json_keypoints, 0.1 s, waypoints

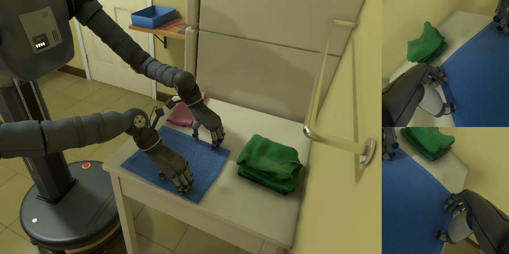R 632 -158 817, 1 0 -100, 100 -4 1, 51, tips 15 14 124, 21 80 125, 4 80 125, -13 80 121, -27 83 109. L 663 43 817, 0 -1 -100, -97 24 -1, 51, tips 15 -13 125, 21 -80 126, 4 -79 125, -13 -80 122, -28 -83 109. Base. Camera 832 -635 1422, -25 75 -61, 94 34 4
{"right": {"points": [631.3, -157.2, 936.8, 596.5, -156.2, 816.6, 667.6, -159.1, 817.1], "thumb": [14.9, 14.0, 124.2], "index": [21.2, 80.2, 125.2], "middle": [3.8, 80.2, 125.1], "ring": [-12.5, 80.3, 121.5], "little": [-27.2, 83.0, 109.5]}, "left": {"points": [662.3, 43.7, 936.6, 628.3, 51.6, 816.4, 697.4, 34.4, 816.8], "thumb": [15.0, -13.3, 124.5], "index": [21.0, -79.6, 125.5], "middle": [4.2, -79.3, 125.0], "ring": [-12.8, -80.1, 121.8], "little": [-27.8, -82.7, 109.4]}, "base": [0.0, 0.0, 0.000]}

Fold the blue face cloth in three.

{"right": {"points": [632.0, -157.5, 933.7, 598.8, -156.6, 813.7, 665.6, -159.3, 813.8], "thumb": [14.9, 20.0, 124.2], "index": [21.2, 77.2, 125.2], "middle": [3.9, 79.3, 125.2], "ring": [-12.5, 75.3, 121.5], "little": [-27.2, 77.0, 109.4]}, "left": {"points": [663.3, 42.5, 931.3, 630.7, 51.1, 811.5, 694.9, 35.1, 811.2], "thumb": [15.0, -19.3, 123.5], "index": [21.1, -76.6, 124.5], "middle": [4.2, -78.3, 125.0], "ring": [-12.8, -74.1, 121.8], "little": [-27.8, -75.7, 109.4]}, "base": [0.4, 0.0, 0.000]}
